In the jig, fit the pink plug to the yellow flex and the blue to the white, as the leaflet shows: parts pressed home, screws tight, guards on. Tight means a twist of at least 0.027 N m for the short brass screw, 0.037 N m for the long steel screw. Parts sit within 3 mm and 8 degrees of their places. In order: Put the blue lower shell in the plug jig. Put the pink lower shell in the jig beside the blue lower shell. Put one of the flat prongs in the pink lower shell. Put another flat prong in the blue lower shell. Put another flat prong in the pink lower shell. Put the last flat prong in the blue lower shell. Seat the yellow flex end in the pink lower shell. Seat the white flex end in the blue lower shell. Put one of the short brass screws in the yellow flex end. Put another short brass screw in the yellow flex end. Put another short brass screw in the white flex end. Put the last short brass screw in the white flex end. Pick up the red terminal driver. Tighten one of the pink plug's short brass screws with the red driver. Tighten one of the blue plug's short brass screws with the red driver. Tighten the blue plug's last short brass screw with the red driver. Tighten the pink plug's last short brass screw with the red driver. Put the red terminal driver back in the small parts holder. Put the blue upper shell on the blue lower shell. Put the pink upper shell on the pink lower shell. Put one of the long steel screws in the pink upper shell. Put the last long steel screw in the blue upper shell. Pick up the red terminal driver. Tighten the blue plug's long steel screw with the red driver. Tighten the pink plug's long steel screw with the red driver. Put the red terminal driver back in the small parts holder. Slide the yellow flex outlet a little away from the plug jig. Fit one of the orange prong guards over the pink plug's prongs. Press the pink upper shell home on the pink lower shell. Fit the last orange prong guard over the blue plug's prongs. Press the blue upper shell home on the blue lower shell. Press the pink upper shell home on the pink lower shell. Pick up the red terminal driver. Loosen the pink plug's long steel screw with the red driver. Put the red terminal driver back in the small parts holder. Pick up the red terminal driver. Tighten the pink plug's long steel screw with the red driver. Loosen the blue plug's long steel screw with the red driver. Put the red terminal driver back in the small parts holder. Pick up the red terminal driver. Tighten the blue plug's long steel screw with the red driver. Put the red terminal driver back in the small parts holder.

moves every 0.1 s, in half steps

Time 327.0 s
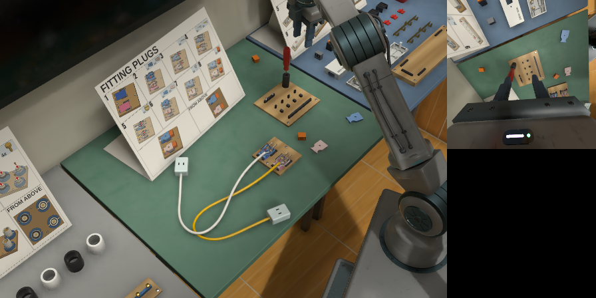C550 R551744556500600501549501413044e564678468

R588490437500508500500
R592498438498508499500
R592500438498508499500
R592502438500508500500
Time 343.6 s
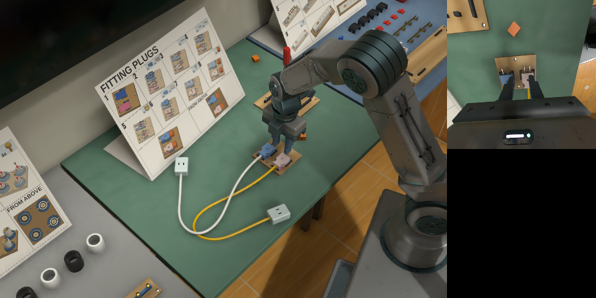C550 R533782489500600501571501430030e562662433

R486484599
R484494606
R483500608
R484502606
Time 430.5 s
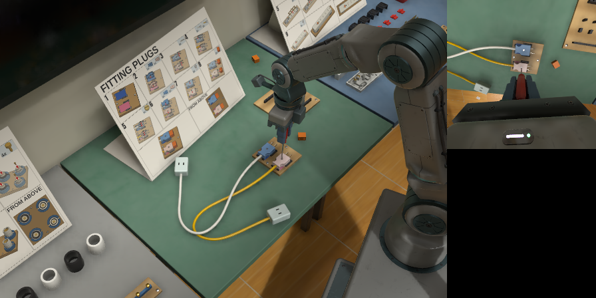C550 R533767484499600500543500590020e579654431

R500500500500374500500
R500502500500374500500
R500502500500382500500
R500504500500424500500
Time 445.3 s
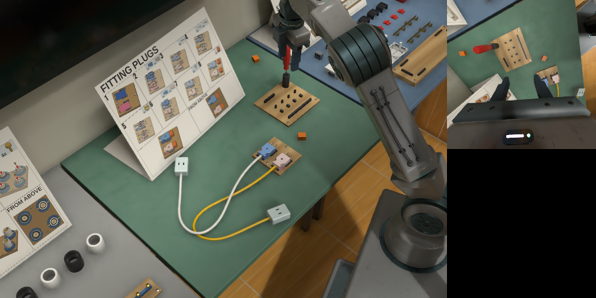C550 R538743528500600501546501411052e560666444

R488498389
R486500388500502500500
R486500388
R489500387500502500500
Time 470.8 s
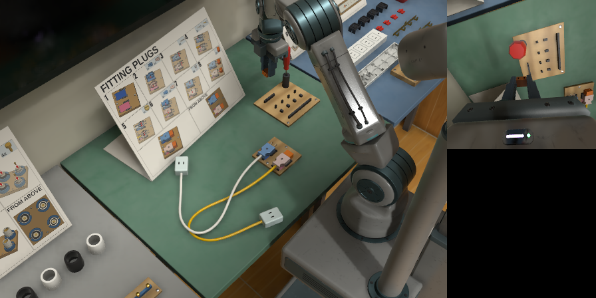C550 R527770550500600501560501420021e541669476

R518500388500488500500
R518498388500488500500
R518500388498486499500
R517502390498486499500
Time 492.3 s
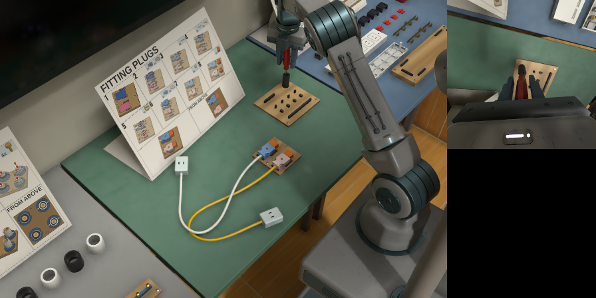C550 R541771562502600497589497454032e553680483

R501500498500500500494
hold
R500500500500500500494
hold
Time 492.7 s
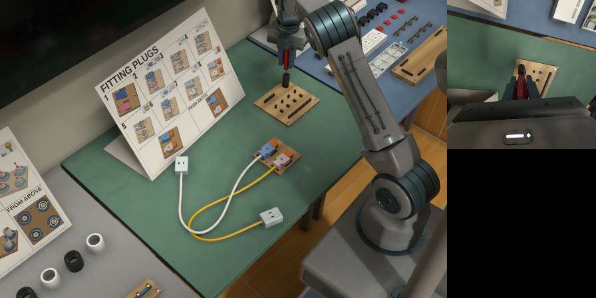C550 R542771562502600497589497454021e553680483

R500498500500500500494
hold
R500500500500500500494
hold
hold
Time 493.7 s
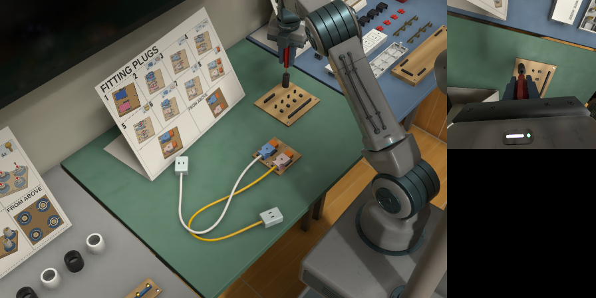C550 R542768562502600497589497454020e553679482

R500442500
R499438496
R498458474500502500500
R494482449
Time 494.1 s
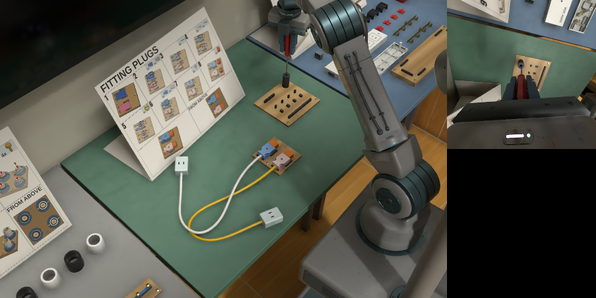C550 R541757560502600497589497454020e555675479

R491500419502506501500e500456435
R491506400502508501500e505450420
R491510387502508501500
R491510386500508500500
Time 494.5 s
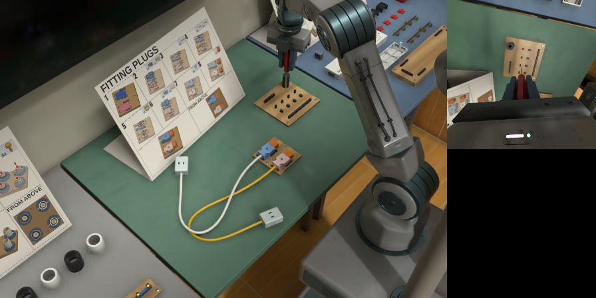C550 R539758541501600499586498450020e557665463

R490510385500508500500
R490510385500508500500
R490512385500508500500
R489512387499508502500
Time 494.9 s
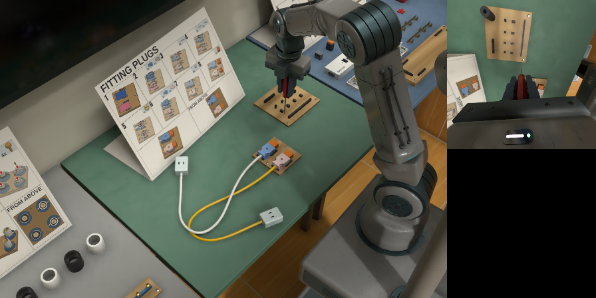C550 R537761521501600499584499445020e564656448

R489510387499508502500
R491510387502508501500
R492512392502508501500
R492514403500508500500
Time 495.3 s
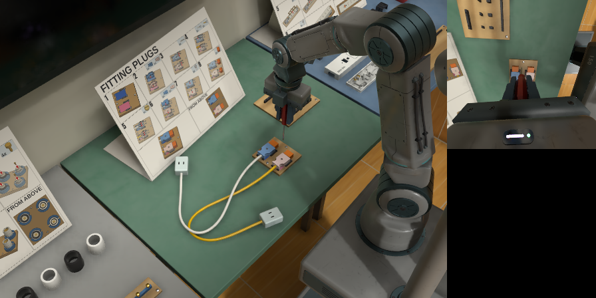C550 R534764495500600501580501440020e575651437

R494514429
R495514456500504500500
R496510480
hold
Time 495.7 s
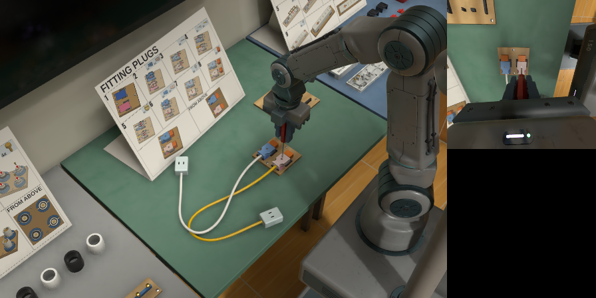C550 R533766484500600501578501437020e578650435

R500500500
hold
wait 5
R501502498
R501506498499502502500
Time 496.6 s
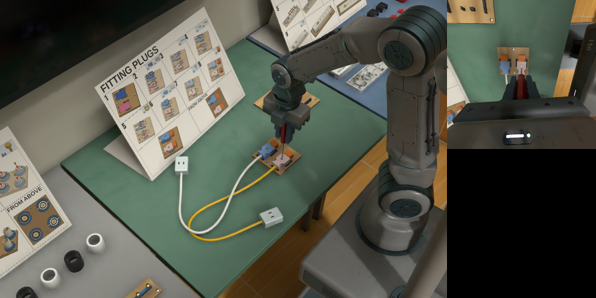C550 R533767484499600500578501437020e578650435

R501508498
R500506500500502500500
R499502504
R496502505
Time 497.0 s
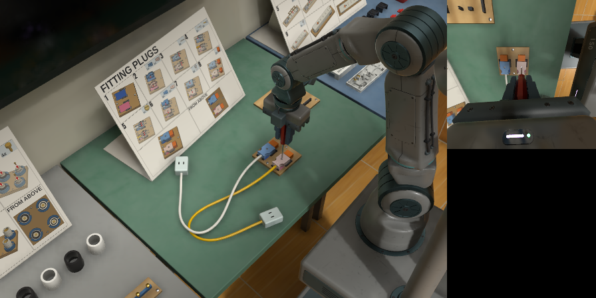C550 R533768484499600500577501436020e577651435

R499502502
R503502497
R503502497500490500500
R501504498500482500500
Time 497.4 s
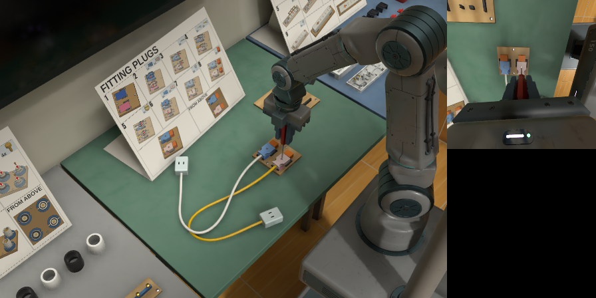C550 R533768484499600501580501440020e578651435

R500504500500486500500
hold
hold
R500502500500456500500
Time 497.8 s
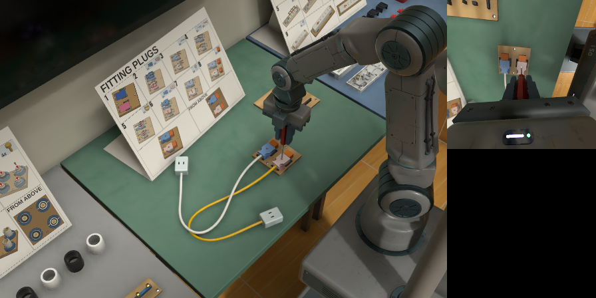C550 R533768484499600501583501445020e577651435

R500502500500410500500
R500502500500388500500
R500502500500388500500
R500502500500386500500
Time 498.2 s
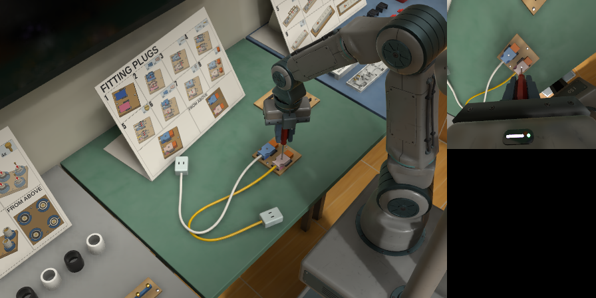C550 R533768484499600500598501519020e578651436

R500502500500386500500
R498502499500386500500
R498502499500386500500
R498502499500386500500
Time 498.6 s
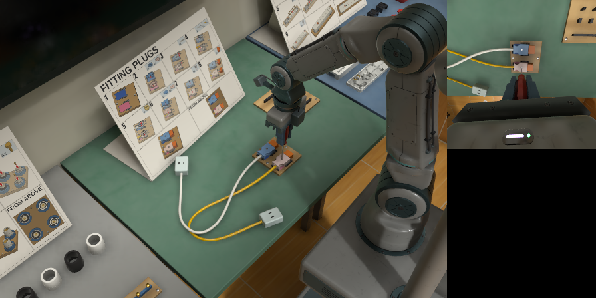C550 R533768484500600500563500578020e578651436

R500502500500386500500
R501502498500386500500
R501502498498386499500
R500502500498386499500
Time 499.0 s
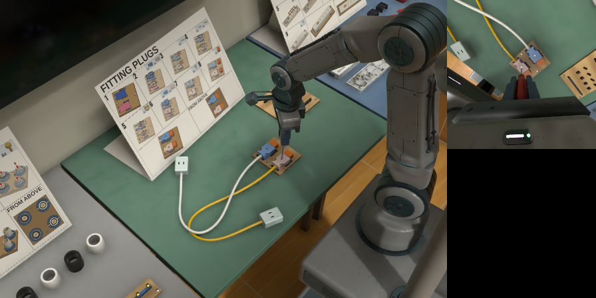C550 R533768484500600500487500599020e579651437

R501502498498396499500
R501498498
R501494498500498500500
R501492498500558500500
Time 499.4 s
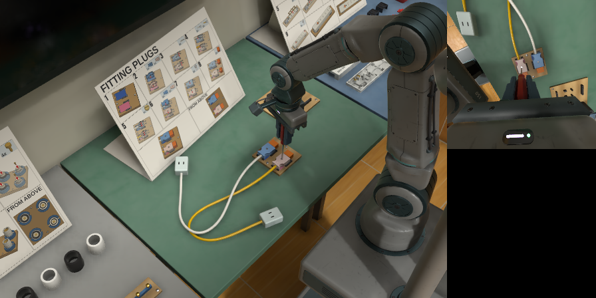C550 R533767484500600500452500588020e579650437

R500494500500600500500
R499498502500622500500
R499500502500626500500
R500500500499626502500
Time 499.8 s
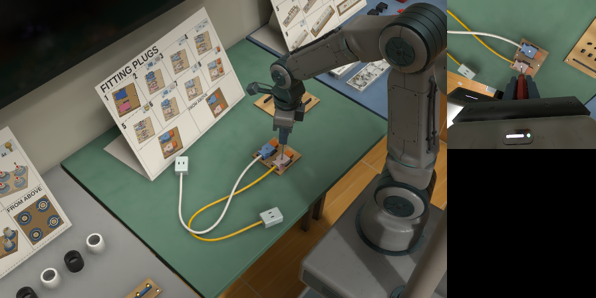C550 R533767484500600500523500597020e579650437

R500500500499626502500
R500498500500626500500
R500498500500626500500
R500500500500626500500
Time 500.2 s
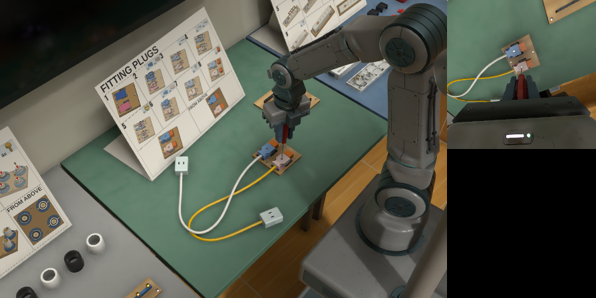C550 R533767484499600500595501532020e579650436

R500500500500626500500
R500500500500626500500
R501500498500626500500e494500492
R501502498500626500500
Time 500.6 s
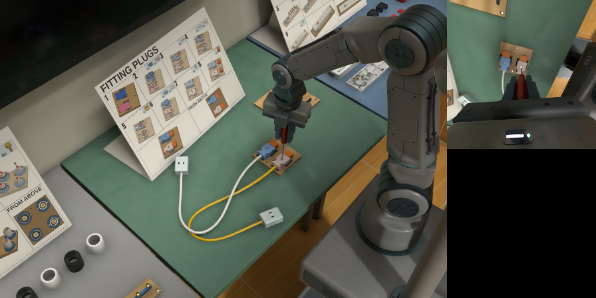C550 R533767484499600500590501456020e579650435

R498502499500618500500
R501504503500578500500
hold
R499504502
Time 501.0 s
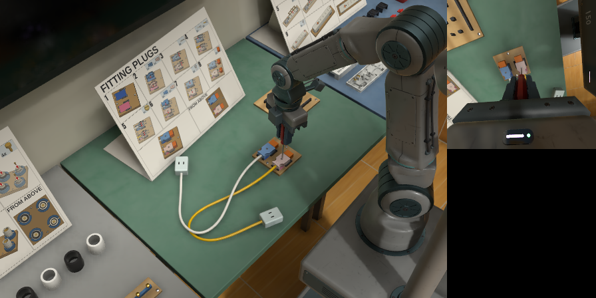C550 R533768484499600500552501415020e578651435

R499502504502500501500
R499502502
R501502498
R501502498500490500500
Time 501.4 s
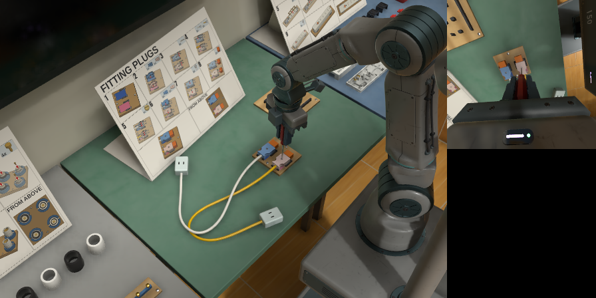C550 R533768484499600501553501415020e577651435

R500502500500482500500
R500502500500486500500
hold
hold
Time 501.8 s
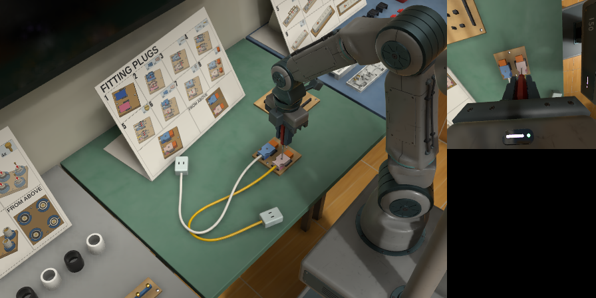C550 R533768484499600501559501419020e577651435

R500502500500450500500
R500502500500400500500
R500502500500374500500
R500502500500372500500
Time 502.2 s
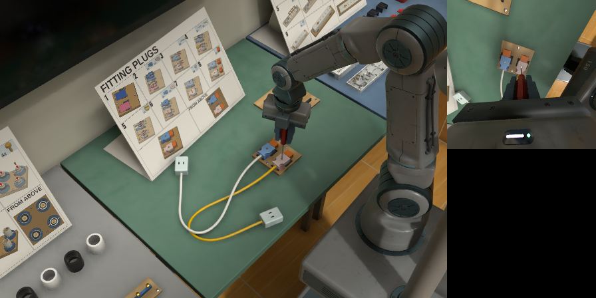C550 R533768484499600500596501473020e578651436

R500502500500372500500
R498502499500372500500
R498502499500372500500
R498502499500372500500
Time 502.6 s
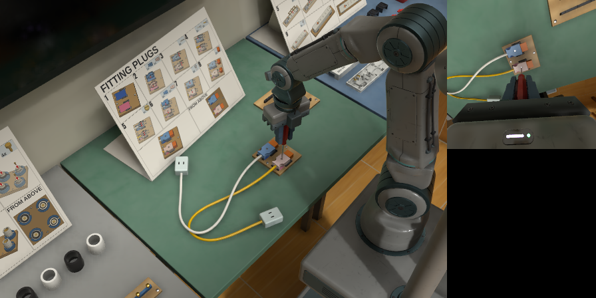C550 R533768484499600500581501559020e578651436

R500502500500372500500
R501502498500372500500
R501502498500372500500
R501502498500372500500
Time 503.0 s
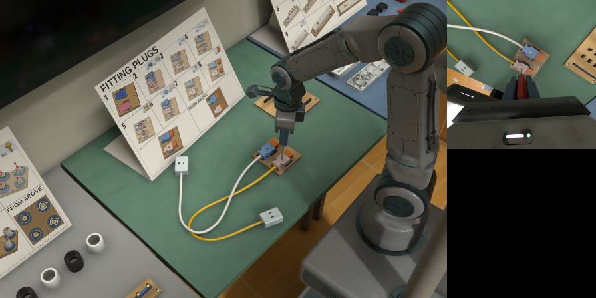C550 R533768484500600500505500600020e579650437

R500502500498372499500
R500502500498382499500
R501498498
R501494498500494500500
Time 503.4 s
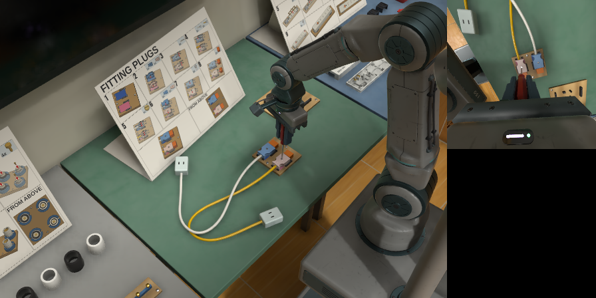C550 R533768484500600500446500584020e579651437

R501492498500556500500
R498494499500600500500
R497498501500622500500
R500500500500626500500
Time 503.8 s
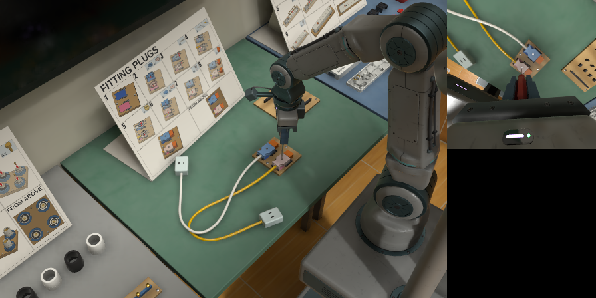C550 R533767484500600500512500599020e580650437

R502500501500626500500
R500500500500626500500
R500500500500626500500
R500500500500626500500
